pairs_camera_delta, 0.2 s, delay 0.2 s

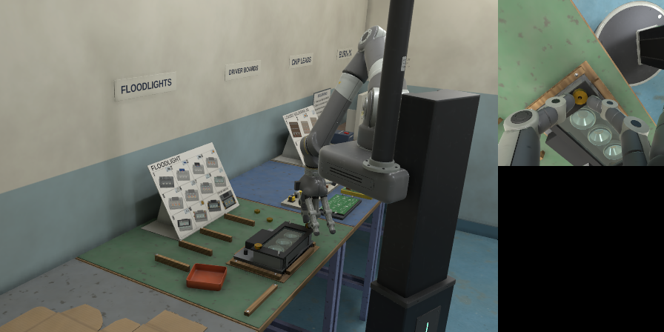R 216 194 1770, -4 95 31, 31 31 -90, 17, tips 0 -22 176, 30 124 158, 0 19 178, -30 125 157. Base. Camera 830, 4 -95 -31

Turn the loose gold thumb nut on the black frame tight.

position x=+2 y=-1 z=+1 rotation rx=+1.7 ry=-43.7 rz=-14.4 grip=-1 thumb thumb_x=+0 thumb_y=+0 thumb_z=+0 index index_x=+0 index_y=+1 index_z=-1 middle middle_x=+0 middle_y=+0 middle_z=+0 ring ring_x=+0 ring_y=+0 ring_z=+0 | base forward=+0 left=+0 turn_left=+0.0
